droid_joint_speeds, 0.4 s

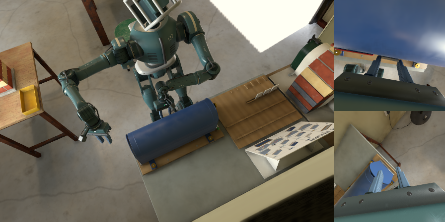R joints 122 78 -109 93 -87 86 48, 473 -473 1067, 29 0 -96, -53 -83 -16, 36. L joints 76 -2 -85 94 60 -91 95, 401 -124 917, 27 -11 -96, 0 -99 11, 44. Torso joints 389. Base. Camera 969 -268 2023, -47 13 -87, 41 91 -9

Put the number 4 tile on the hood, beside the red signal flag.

[0.00, 0.00, 0.00, 0.00, 0.00, -0.01, 0.00, 0.67, 0.05, -0.24, -0.15, -0.30, 0.04, -0.11, -0.04, 0.65, 0.003, 0.000, 0.000, 0.000]
